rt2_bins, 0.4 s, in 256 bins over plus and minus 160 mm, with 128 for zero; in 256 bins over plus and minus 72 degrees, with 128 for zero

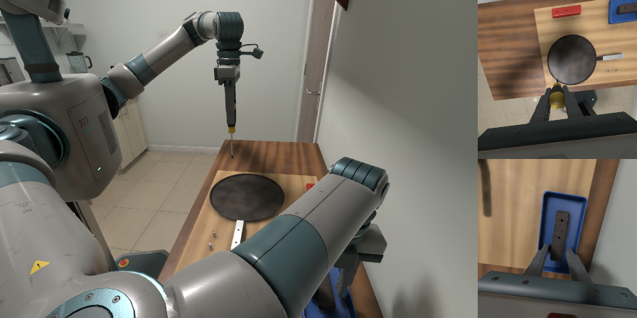R 656 -375 46, 0 0 -100, 97 -26 0, 46. L 510 79 265, 0 0 -100, -24 -97 0, 29. Base. Camera 455 -623 505, 9 87 -49, 99 -12 -2

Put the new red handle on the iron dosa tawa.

0 145 174 153 128 128 128 163 128 128 128 128 128 128 255 128 128 128
